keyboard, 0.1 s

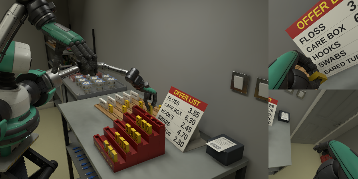R -173 162 621, 0 100 0, 99 0 -11, 96, tips 15 -12 123, 21 106 124, 4 106 125, -13 107 122, -28 104 102. L 81 513 1145, 0 100 1, -84 0 -54, 9, tips 15 -33 124, 23 -57 125, 6 -57 126, -10 -41 57, -22 -41 52. Base. Camera 660, 0 34 94, 100 1 0

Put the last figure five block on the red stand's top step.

L> d5 r11 s21 x9
